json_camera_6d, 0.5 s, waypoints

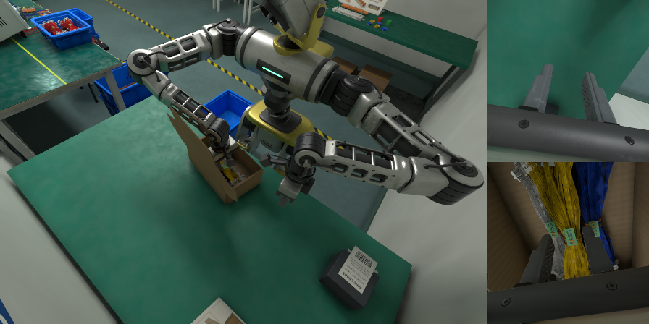R -77 9 913, 2 53 85, -78 54 -32, 35. L 122 99 664, -9 60 80, 51 -66 55, 36. Base. Camera 787, 9 -60 -79
{"right": {"position": [-0.077, 0.009, 0.913], "rotation": [0.624, 0.658, -0.421, -0.781, 0.538, -0.318], "gripper": 0.035}, "left": {"position": [0.122, 0.099, 0.664], "rotation": [-0.854, -0.458, 0.247, 0.512, -0.656, 0.554], "gripper": 0.036}, "base": [0.000, 0.000, 0.000]}

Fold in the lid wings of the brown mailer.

{"right": {"position": [-0.079, -0.037, 0.840], "rotation": [0.624, 0.657, -0.423, -0.781, 0.536, -0.320], "gripper": 0.035}, "left": {"position": [0.121, 0.099, 0.664], "rotation": [-0.854, -0.458, 0.247, 0.512, -0.657, 0.554], "gripper": 0.036}, "base": [0.000, 0.000, 0.000]}
